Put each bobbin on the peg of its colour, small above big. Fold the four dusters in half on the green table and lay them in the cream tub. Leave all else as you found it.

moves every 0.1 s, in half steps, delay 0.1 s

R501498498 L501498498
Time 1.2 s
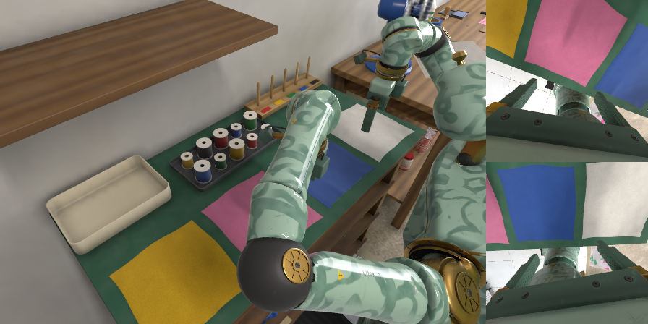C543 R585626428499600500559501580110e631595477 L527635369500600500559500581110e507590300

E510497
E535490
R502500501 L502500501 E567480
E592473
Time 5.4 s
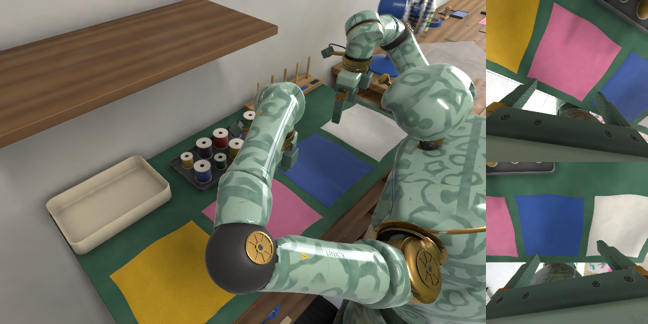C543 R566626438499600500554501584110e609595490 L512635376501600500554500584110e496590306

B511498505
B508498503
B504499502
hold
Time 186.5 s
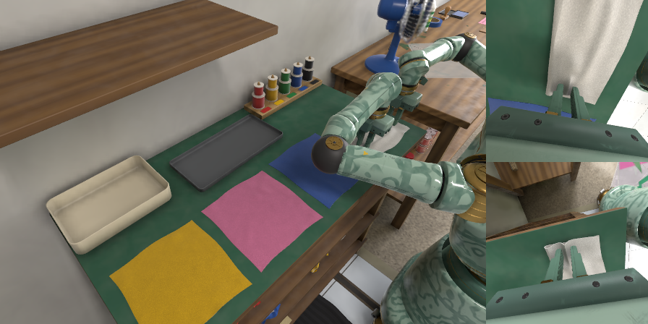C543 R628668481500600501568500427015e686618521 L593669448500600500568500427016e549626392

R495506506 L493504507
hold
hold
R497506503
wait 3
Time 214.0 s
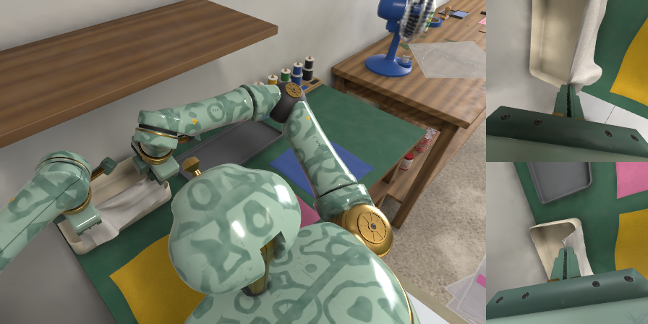C543 R441638388470590532562544435003e521597404 L408640356469590532562544435003e389614280

R475518524494500495500 L477518525496500496500
R477518522494500495500 L478516523496500493500
R478520523494500495500 L478516523496500493500
R480522522494500495500 L478520523494500495500
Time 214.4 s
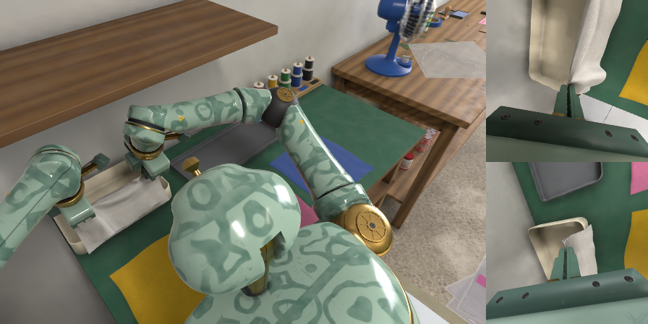C543 R436642393474592528563538433003e517600403 L403644361474592528564538433003e390618284

R480522522493500496500 L480524522494500495500
R481524520491500495500 L481526520493500493500
R482528519493500493500 L482526519493500493500
R485530516491500492500 L485528519491500492500
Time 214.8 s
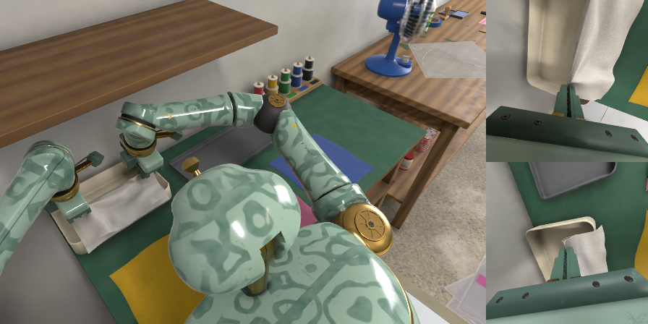C543 R432647397478595523565532431003e513604402 L398650366478595523565531431003e391622288

R485532516491500492500 L486530517491500492500
R486532515491500492500 L485530516491500492500
R486532515491500492500 L486530515491500492500
R486530515490500490500 L486530515490500490500
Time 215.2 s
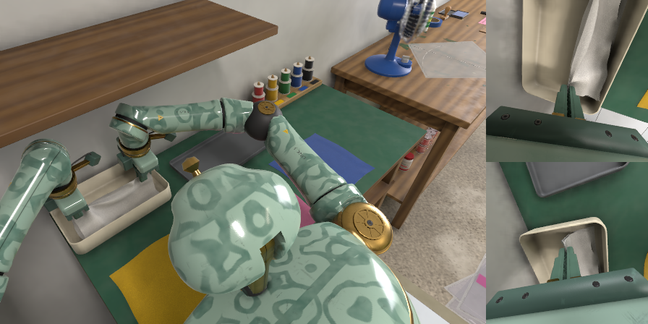C543 R429654401484597516567523429003e508608401 L395656369485597516567522429003e393625292

R486530515490500490500 L485530516491500492500
R485528516491500492500 L484528518493500493500
R485524516493500493500 L484526518493500493500
R485522516494500495500 L486520517493500493500
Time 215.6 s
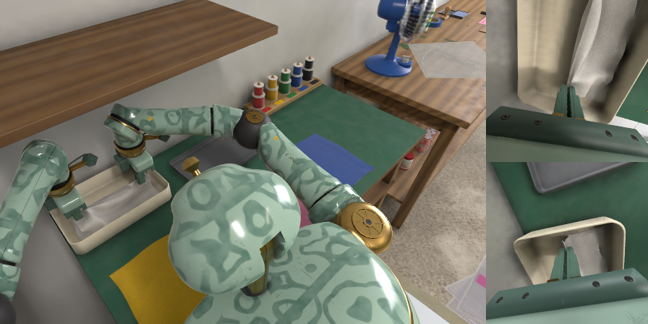C543 R425661404491599509568513428003e503612398 L392663373491599510568513428003e396628297

R488518513496500496500 L486516515496500496500
R490512510496500496500 L489512512497500497500
R493508507 L493508507497500497500
R496504504 L497504503
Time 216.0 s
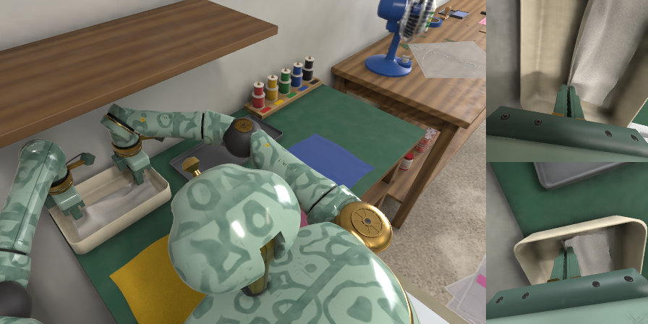C543 R423664407495600505568507427003e497614394 L389667376495600506569508428003e400629302

R499500501501500499500
hold
hold
hold
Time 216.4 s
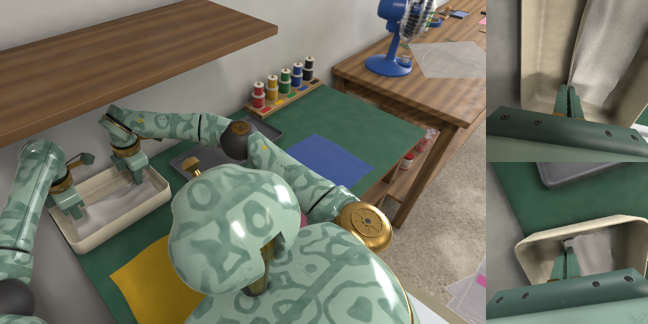C543 R422665408495600505569507428003e495615392 L389667376495600505569507428003e400629303

hold
hold
R499498501500500500540 L497498503500500500540
R496498504500500500540 L496496504500500500540
R497498503500500500530 L497496503500500500540
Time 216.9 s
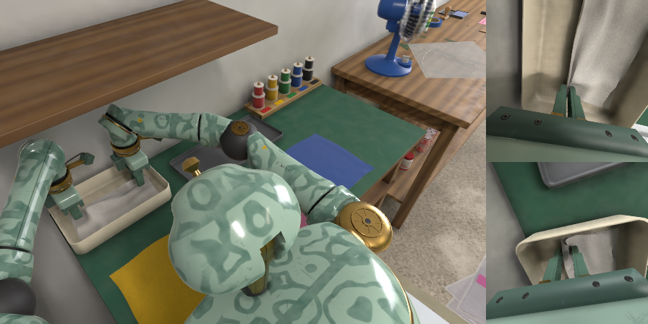C543 R422665408495600505569507428035e495615392 L388667377495600505569507428021e401629304

L500496500500500500514
L500498500
hold
hold
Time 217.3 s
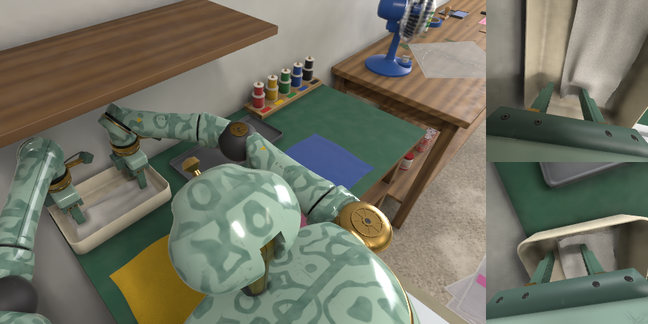C543 R421665408495600505569507428050e494615391 L388667377495600505569507428050e401629304

hold
R501492499500500500495 L503492497500500500495
R501484499 L503484497501500501500
R503470497501500501495 L504470496501500501495
R505458494 L505458494501500501495
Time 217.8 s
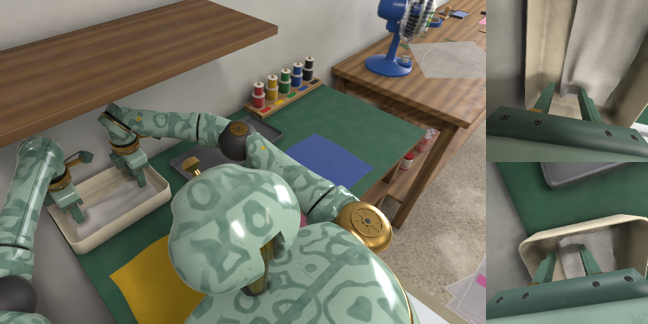C543 R421663408495600505568507427045e494614391 L388666377495600505569507428045e401628304

R508444491502500504500 L508444491503500503500
R515436487502500504500 L514438485503500503500
R530444476 L527444474
R544462462 L542460460
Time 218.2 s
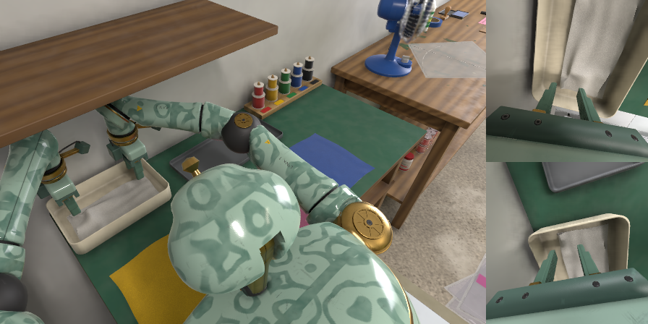C543 R423653407493600507568509428040e497608392 L390655375494600507569510428040e400622303

R554482454499500499500 L551480451499500499500
R559492451497500497500e548496536 L553496446497500497500
R560498450 L556502446496500496500
R560500450497500497500 L556502446e482494467
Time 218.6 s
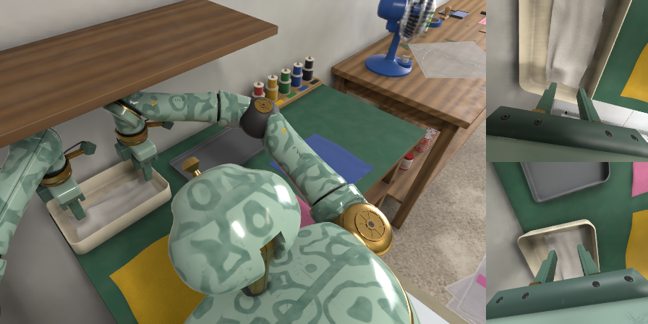C543 R433648398493600506568509428040e508604399 L399650367493600507569510428040e395618294

R560500450496500496500 L558500447496500496500e486492471
R559500448496500496500 L556500446e486492468
R558502450 L556502446496500496500
R558504447497500497500 L556506446
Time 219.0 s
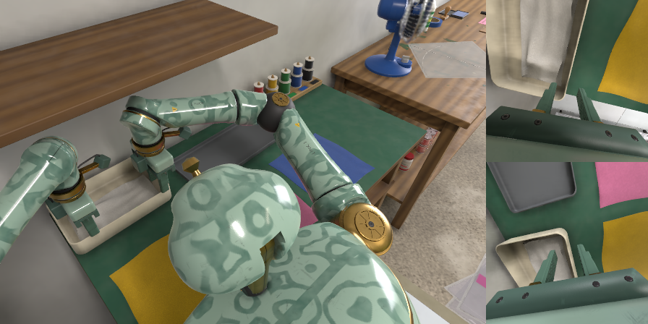C543 R445648388495600505569507428040e516604404 L410650356495600506569508428040e391617287

R556508446496500496500 L555508444497500497500
R555510444496500496500 L552510444497500497500
R552512444 L550514443496500496500
R552512444497500497500 L552514444496500496500
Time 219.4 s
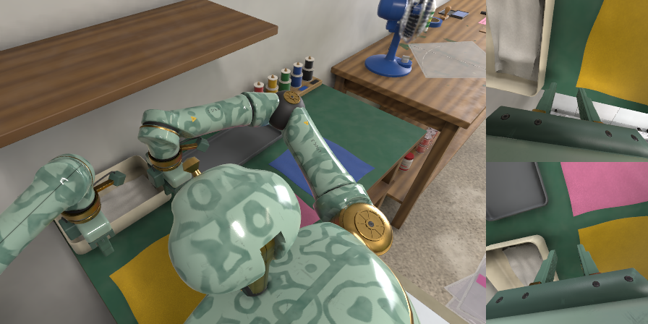C543 R457649377496600503569505428040e522605407 L421652345496600504569506428040e389614281

R552514444496500496500 L552514444e495500485
R552514444 L549514444497500497500e495502485
R552514444497500497500 L549516444496500496500e495504487
R552514444497500497500 L549516444
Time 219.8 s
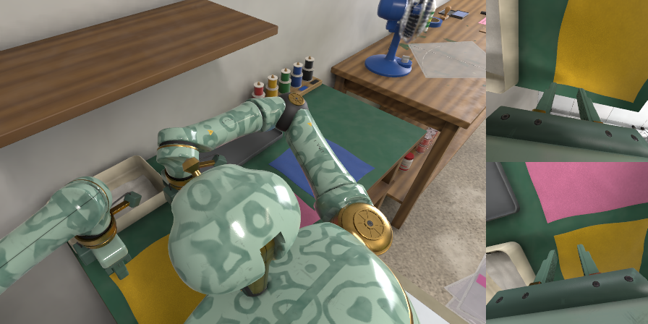C543 R467653366498600502569502427040e524608409 L432655334498600502569503427040e388614277

R549524447 L548526449497500497500
R544532453497500497500 L542534455
R533536465 L531538466
R520536478e492534503 L519536480499500499500
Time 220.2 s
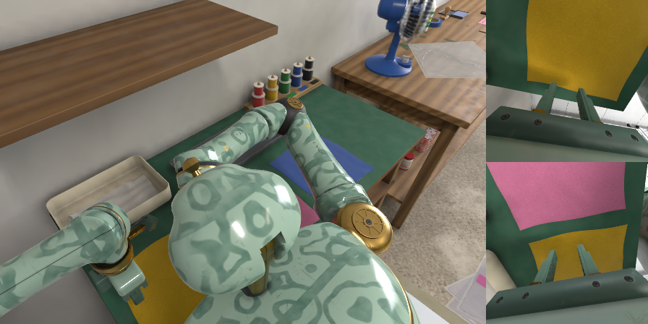C543 R477657356499600501569501427040e523612410 L441660323499600501569501428040e388615276

R511528488 L511528488
R507518493 L507518493
L504508496
R501502499
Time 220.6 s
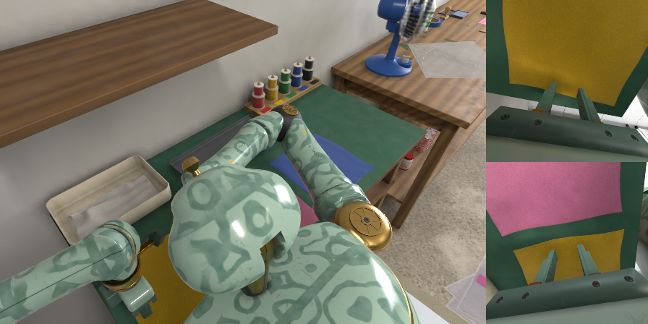C543 R480663353500600500569500427040e522617410 L444666320500600500569500428040e387619276

hold
hold
R501502499 L500500500
R500506497 L500504500
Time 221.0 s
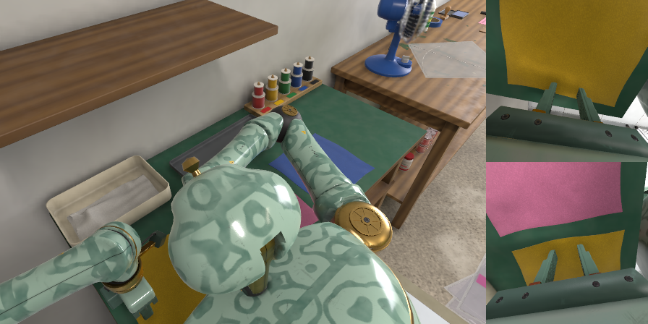C543 R480664352500600500569500427040e522617410 L444666320500600500569500428040e387619276

R499510499 L500508500
R497512497 L500510500
R499510499 L500508500
R499506499 L501506499
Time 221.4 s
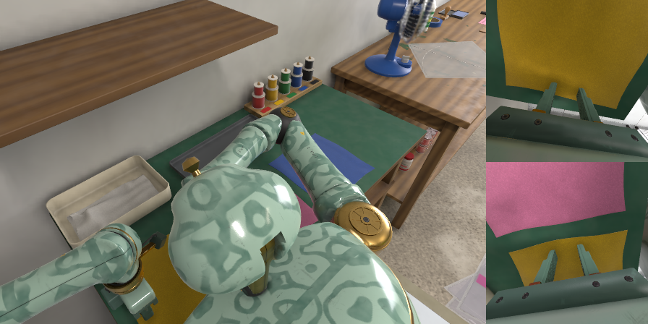C543 R479666352500600500569500427040e521618410 L444668320500600500569500428040e387620276

hold
R501500499
R501500499
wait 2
R501500499 L500500500
R501504499 L500502500
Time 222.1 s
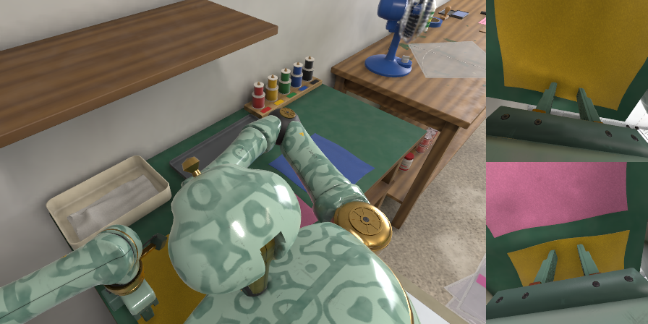C543 R479667352500600500569500427040e521619410 L444669320500600500569500428040e387621276

L501504499
R500504500 L501504499
R500504500 L501506499
R501506499
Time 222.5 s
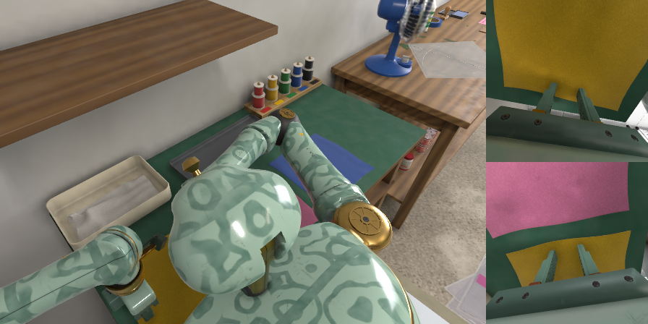C543 R479668352500600500569500427040e521620410 L444669320500600500569500428040e387621276

R501504499 L501504499
R501506499
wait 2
R501504499499498499497 L501504499500500500497
hold
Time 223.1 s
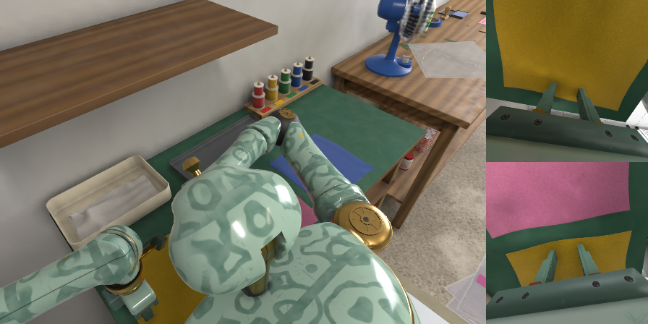C543 R479668352500600500569500427039e521620410 L444669320500600500569500428040e387621276

R501504499500500500497
R501504499
R501504499500500500497
L500502500500500500497
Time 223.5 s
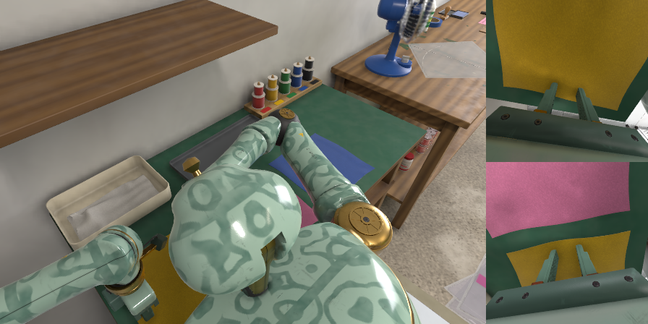C543 R479668352500600500569500428033e521620410 L444669320500600500569500428037e387621276

R500504500499500499497
L500504500500502500497
R500504500500500500497
L500504500500500500497
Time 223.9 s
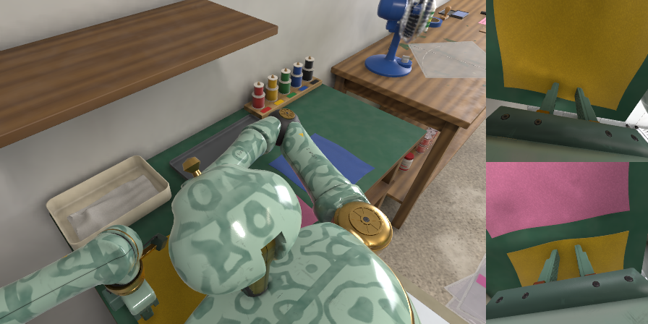C543 R479668352500600500569500428029e521620410 L444669320500600499569500427032e387621276

R501504499500500500497
L500504500500500500497
R501504499499500499497
L500504500501500499497
